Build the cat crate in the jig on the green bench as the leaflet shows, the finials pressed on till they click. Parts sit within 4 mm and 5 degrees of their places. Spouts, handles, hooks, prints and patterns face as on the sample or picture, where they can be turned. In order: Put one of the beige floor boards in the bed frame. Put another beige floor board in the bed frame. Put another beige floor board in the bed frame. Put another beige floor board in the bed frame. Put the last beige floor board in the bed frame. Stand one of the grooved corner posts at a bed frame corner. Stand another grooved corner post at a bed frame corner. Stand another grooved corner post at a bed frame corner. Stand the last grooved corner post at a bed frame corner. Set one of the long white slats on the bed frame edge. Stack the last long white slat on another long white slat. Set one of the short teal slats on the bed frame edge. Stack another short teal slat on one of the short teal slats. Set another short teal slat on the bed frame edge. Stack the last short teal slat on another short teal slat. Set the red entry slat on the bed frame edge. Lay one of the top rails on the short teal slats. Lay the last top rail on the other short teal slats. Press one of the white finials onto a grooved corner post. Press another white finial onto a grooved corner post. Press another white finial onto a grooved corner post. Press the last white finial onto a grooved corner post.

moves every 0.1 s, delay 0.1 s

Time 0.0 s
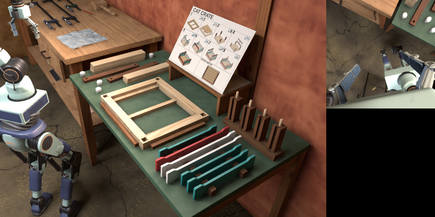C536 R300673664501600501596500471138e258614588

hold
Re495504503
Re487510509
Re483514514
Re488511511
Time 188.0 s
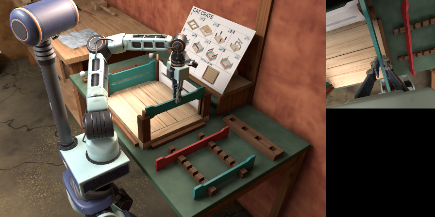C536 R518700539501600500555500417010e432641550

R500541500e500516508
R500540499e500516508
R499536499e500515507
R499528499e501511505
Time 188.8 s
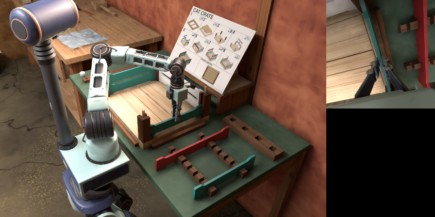C536 R518726539501600500555500417010e432652555

hold
hold
R500500500
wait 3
R500500500500500500513
hold
hold
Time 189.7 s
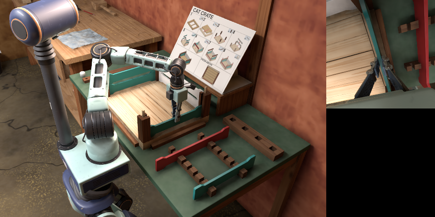C536 R518727539501600500555500417013e432652555

hold
R500497500
R500491500
R500484500
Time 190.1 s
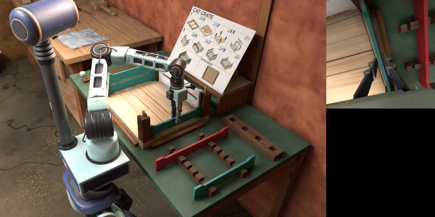C536 R518726539501600500555500417023e432652555

R500477500
R501476500e500492496
R501481500e501495498
R500488500
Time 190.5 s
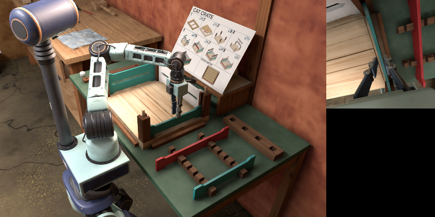C536 R518718539501600500555500417023e432648553

R500494500
hold
hold
hold
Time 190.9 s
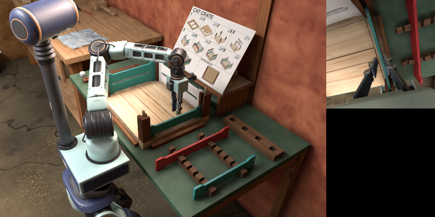C536 R518714539501600500555500417023e432647553

B500499500
B498494500
B496487499
R500500499 B493479499
B492473499
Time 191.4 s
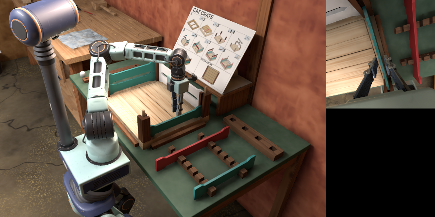C536 R519714537501600500555499416023e433647550

B491469499
B490468499
B490469499
B491472499
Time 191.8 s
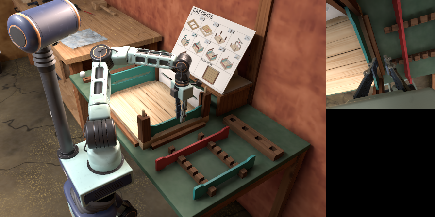C536 R523715524501600500555500416023e437647538

B493476499
B495482499
B497490500
hold
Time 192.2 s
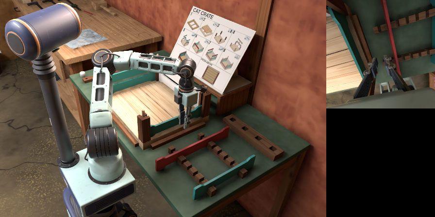C536 R526714512501600501554500416023e440647527

hold
hold
hold
hold
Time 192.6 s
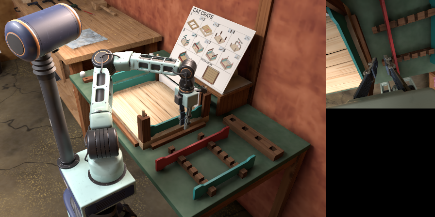C536 R526714512501600500555500416023e440647526

R505500494500500500506
R511500486
R520500473
R528500462e537494496
